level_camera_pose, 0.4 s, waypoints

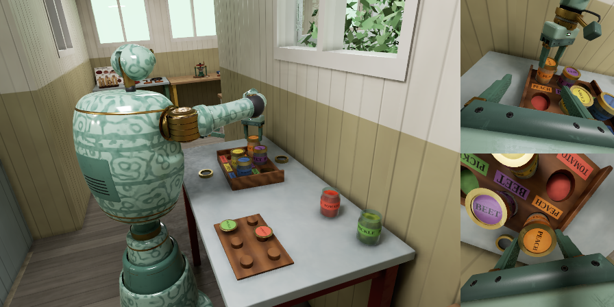R 88 532 1427, 1 100 1, -84 0 55, 70. L -85 493 1426, 91 34 24, 26 0 -97, 100. Base. Camera 662, -2 40 92, 100 6 0
R522633607501600501416500555070 L479623607591534524526500403100 B500500500

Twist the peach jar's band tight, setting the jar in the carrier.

R522637607501600501416500554060 L479623606
